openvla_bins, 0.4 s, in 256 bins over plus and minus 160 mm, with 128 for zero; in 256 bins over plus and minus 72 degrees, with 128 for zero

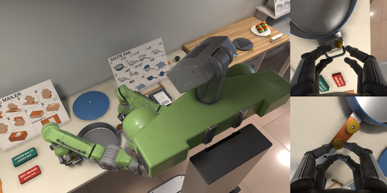R -108 142 1391, 4 63 77, -96 -20 21, 18, tips 18 -17 146, 18 17 145, -18 5 145, -18 -4 145. L -420 324 1211, 4 64 77, 24 74 -63, 33, tips 18 24 146, 18 -25 146, -18 -24 147, -18 24 147. Base. Camera 2041, -3 -64 -77

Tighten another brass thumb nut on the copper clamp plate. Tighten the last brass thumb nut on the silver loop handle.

130 129 127 128 140 142 6 128 128 128 128 128 128 128 128 128 128 128 128 128 128 128 128 128 128 65 128 128 128 128 128 128 128 128 128 128 128 128 128 128 128
